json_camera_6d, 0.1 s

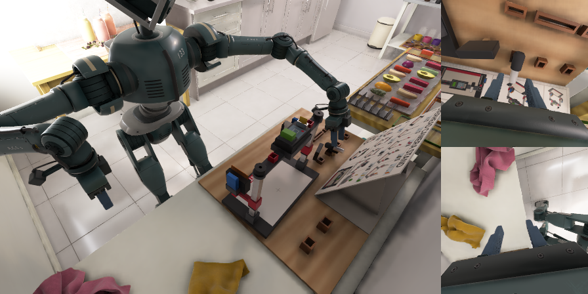R -298 126 615, 0 70 71, -67 -53 52, 48. L 480 -27 994, 24 83 50, 73 -49 48, 45. Base. Camera 1544, 0 -70 -71
{"right": {"position": [-0.298, 0.126, 0.615], "rotation": [-0.739, 0.479, -0.474, -0.674, -0.527, 0.517], "gripper": 0.048}, "left": {"position": [0.480, -0.027, 0.994], "rotation": [-0.644, -0.249, 0.724, 0.728, -0.492, 0.478], "gripper": 0.045}, "base": [0.000, 0.000, 0.000]}

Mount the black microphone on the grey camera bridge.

{"right": {"position": [-0.298, 0.126, 0.615], "rotation": [-0.739, 0.479, -0.474, -0.674, -0.528, 0.517], "gripper": 0.048}, "left": {"position": [0.481, -0.021, 0.998], "rotation": [-0.637, -0.236, 0.734, 0.727, -0.499, 0.471], "gripper": 0.045}, "base": [0.000, 0.000, 0.000]}
